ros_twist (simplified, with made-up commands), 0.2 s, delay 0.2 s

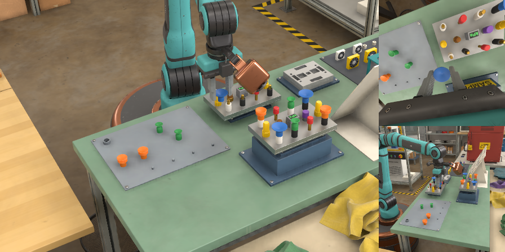R 678 67 115, 0 -1 -100, -31 95 0, 37. Camera 2078 -114 1068, -80 5 -60, 11 99 -6

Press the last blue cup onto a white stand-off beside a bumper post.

twist: {linear: {x: -0.009, y: 0.008, z: -0.038}, angular: {x: 0.00, y: 0.00, z: 0.00}}
gripper: {position: 0.026}
